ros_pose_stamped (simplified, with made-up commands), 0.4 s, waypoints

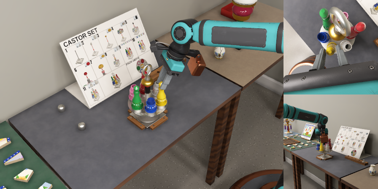R 516 344 187, 6 37 -93, 98 -18 0, 30. Camera -358 830 1009, 68 -31 -66, -43 -90 -2
pose: {position: {x: 0.5159, y: 0.3435, z: 0.1869}, orientation: {x: -0.753, y: -0.630, z: -0.146, w: 0.125}}
gripper: {position: 0.0299}

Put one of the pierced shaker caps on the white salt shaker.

pose: {position: {x: 0.5159, y: 0.3432, z: 0.1990}, orientation: {x: -0.749, y: -0.634, z: -0.148, w: 0.123}}
gripper: {position: 0.0354}
